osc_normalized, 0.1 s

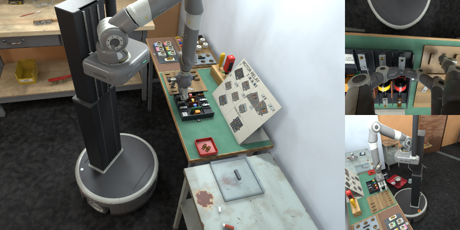R 302 303 48, -3 3 -100, -67 74 4, 7, tips 0 -18 158, 30 94 176, 0 12 160, -30 94 176. Base. Camera 702 -803 1081, -26 65 -72, 89 45 9

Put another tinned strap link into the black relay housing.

[0.002, -0.001, 0.004, 0.000, 0.000, 0.000, 1.00, 0.000, 0.000, 0.000, 0.000, 0.000, 0.000, 0.000, 0.000, 0.000, 0.000, 0.000, 0.000, 0.000, 0.000, 0.000]
